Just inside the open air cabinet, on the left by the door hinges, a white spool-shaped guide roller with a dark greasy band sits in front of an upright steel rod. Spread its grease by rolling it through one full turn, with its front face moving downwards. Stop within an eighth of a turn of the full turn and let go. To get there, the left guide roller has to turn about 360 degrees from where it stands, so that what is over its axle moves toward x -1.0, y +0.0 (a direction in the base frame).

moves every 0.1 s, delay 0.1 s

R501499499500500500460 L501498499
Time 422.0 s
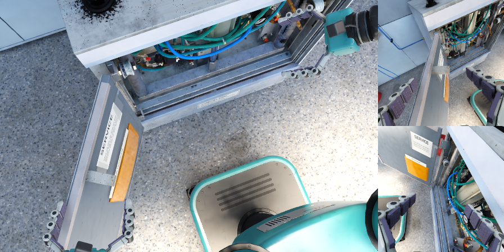C578 R554679334424565504497490599116e607558284 L454665245495559580600504503116e501547200

R492495497503500499460
R477490494507500497460
R458486490512500495460
R443487488515500494460 L500499499
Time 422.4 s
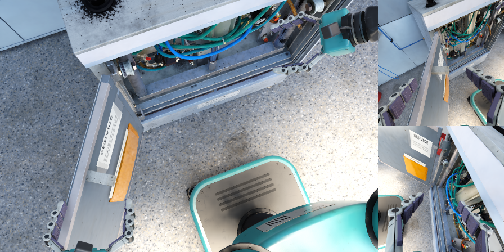C578 R548677333426567508496483599070e603556279 L454665245495560580600504503116e501547200

R436492488517500493460
R432498490519500493460
R432505492519501493464
R432510494519501493500
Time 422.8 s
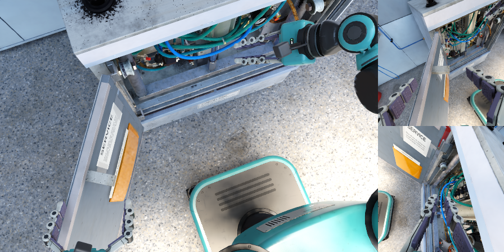C578 R525676329432570522494464593008e592553271 L453665245495560580600504503116e501547200

R433515495519500493500
R433519496519500493500
R434522497519500493500
R434525497519500493500
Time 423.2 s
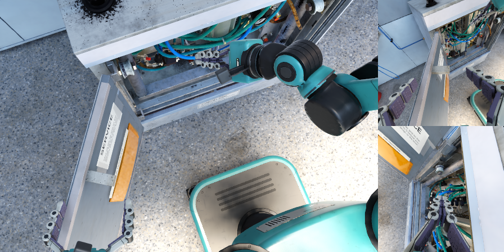C578 R502683328439569538490445583000e575559271 L453665245495560580600504503116e501547200

R436527498519500493500
R437530499518500493500
R441530500518500493500
R445530500517500494500
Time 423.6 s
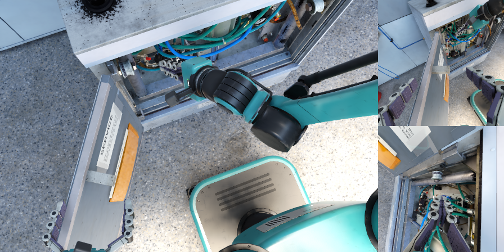C578 R480693328445565553484430569000e555573270 L453665245495560580600504503116e501547200

R452527500515500494500
R461523500512500495500
R474515500508500497500
R487507500
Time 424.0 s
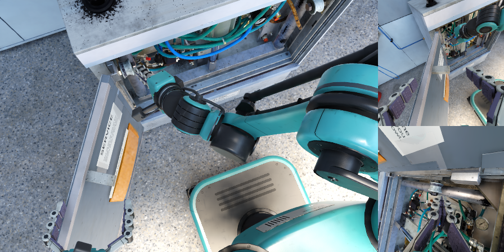C578 R465702328449559563480421558000e543586267 L453665245495560580600504503116e501547200

hold
hold
hold
hold
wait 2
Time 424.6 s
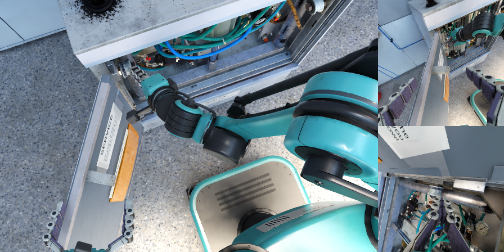C578 R464703329449558563480420557000e542587267 L453665245495560580600504503116e501547200

R502497500
hold
R502497500
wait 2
R492499504
R483501509
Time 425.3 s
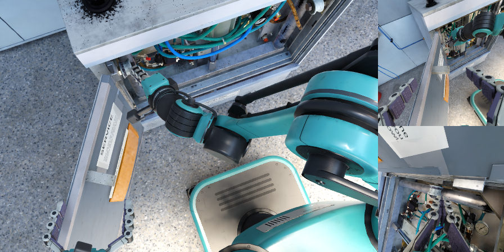C578 R464703329449558563480420557000e542587267 L453665245495560580600504503116e501547200

R481504515
R486508517
R494513514501500500500
R498516509
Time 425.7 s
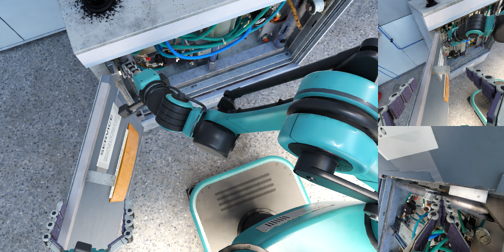C578 R458705334449558563479420557000e540592270 L453665245495560580600504503116e501547200

R501514501
R503510494
R504513491
R504515491
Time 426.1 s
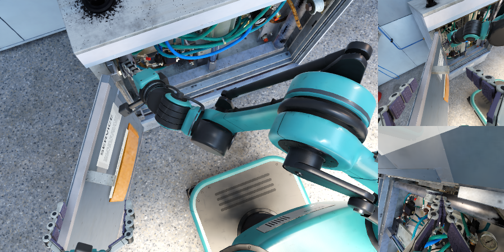C578 R459709333449557564480419556000e539595270 L454665245495559580600504503116e501547200

R504516492
R503518494
R502519498
R500519501
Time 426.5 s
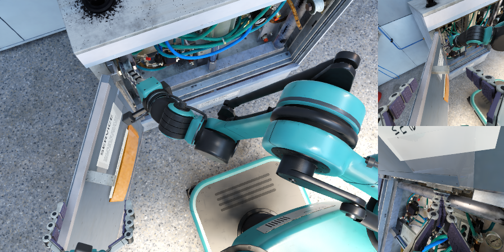C578 R460713329449557564480419555000e536599269 L454665245495559580600504503116e501547200

R499517505
R498516509
R496516513
R495516515
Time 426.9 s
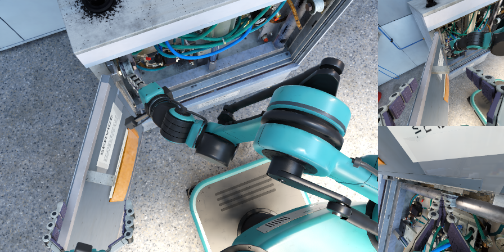C578 R460719329449558564480420556000e535603270 L454665245495559580600504503116e501547200

R498513507499499499500
R503506495499499499500
R507488484
R508470479499500500500
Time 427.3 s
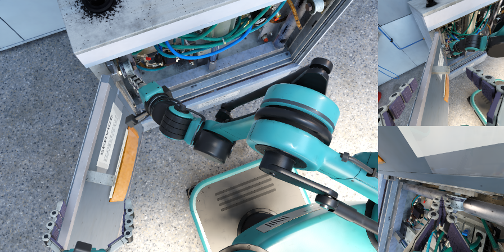C578 R460723330449559563478421557000e534605270 L453665246495560580600504503116e501547200

R505456488501500501500
R500455503
R493463521502500501500 L501499500
R490473530
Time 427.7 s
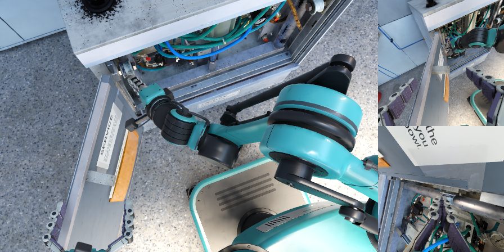C578 R461710327449559563479421557000e539593268 L454665245495559580600504503116e501547200

R492483525
R496491513
hold
L502498498
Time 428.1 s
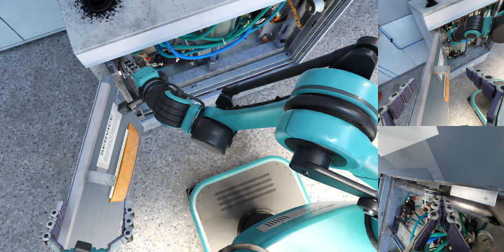C578 R458705335449558563479420557000e541591270 L453665245495560580600504503116e501547200

hold
R501500500
R500506501 L501498500
R500513502
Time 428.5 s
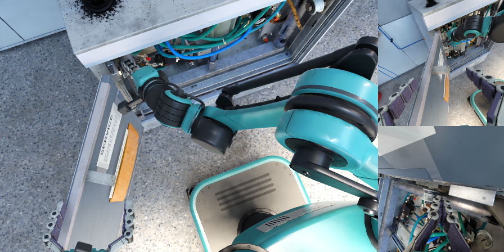C578 R458705335449558563479420556000e540592270 L454665245495560580600504503116e501547200

R501514499
R503511494
R504513491
R504515491
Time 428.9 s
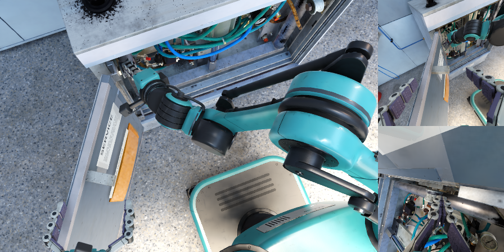C578 R459709333448557564479419555000e539595270 L454665245495559580600504503116e501547200

R503517492
R502519495
R501519498
R500519502
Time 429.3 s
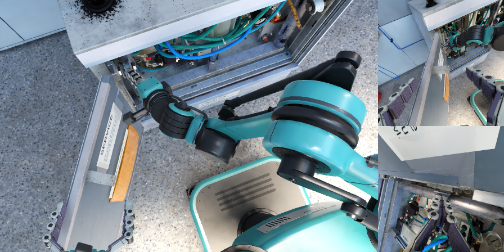C578 R460713329449557564479419555000e537598269 L454665245495559580600504503116e501547200

R498517506
R497516509
R496517513
R495517515
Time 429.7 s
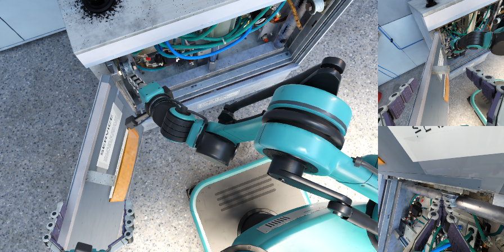C578 R460718329449558563479420556000e535603270 L454665245495559580600504503116e501547200

R498514507499500500500
R502508497499500500500
R504503492 L502498499
hold
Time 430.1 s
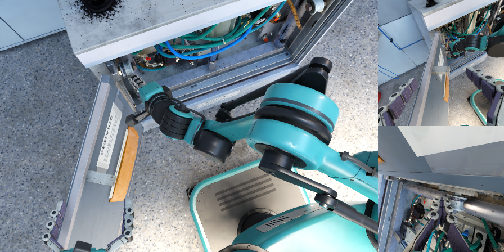C578 R460724330449559563479421558000e534606271 L453665246495560580600504503116e501547200

hold
L501498499
hold
hold
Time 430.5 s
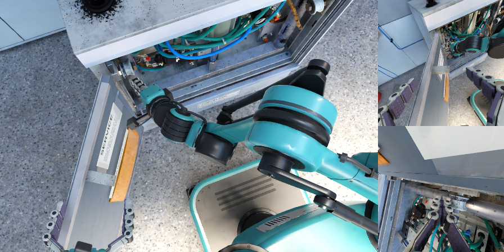C578 R460724329449559562479421558000e534606270 L453665245495560580600504503116e501547200

hold
R506491491496500498500
R513482481492500497530
R520472470489500496500
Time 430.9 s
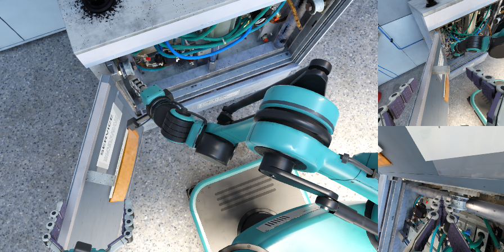C578 R462722326450562560477424560000e535602269 L453665245495560580600504503116e501547200

R524466464488500496540 L502498499
R525463462489500496540
R525462463491500497540
R524462465494500498530
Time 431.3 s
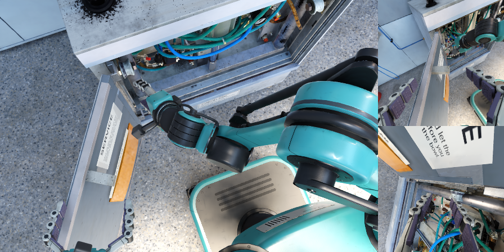C578 R470710314453572551474433570061e542585264 L453665245495559580600504503116e501547200

R522464468
R519468474
R515474479
R509483488
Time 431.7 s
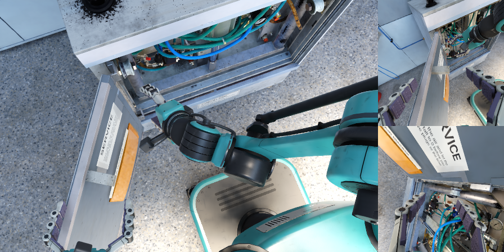C578 R477699304454574549474435572080e549573257 L453665245495559580600504503116e501547200

hold
hold
hold
hold
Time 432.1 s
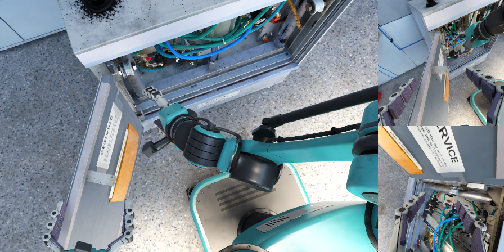C578 R477698303454574550474435572080e550571256 L453665245495560580600504503116e501547200

hold
hold
hold
hold
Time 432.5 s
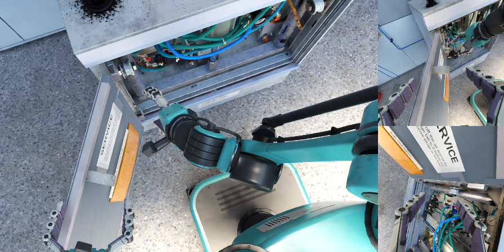C578 R477698303454574550474435572080e550571256 L453665245495560580600504503116e501547200

hold
hold
hold
hold
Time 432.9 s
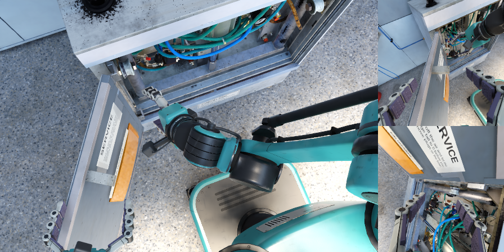C578 R477698303454574550474435572080e550571256 L453665245495560580600504503116e501547200

done
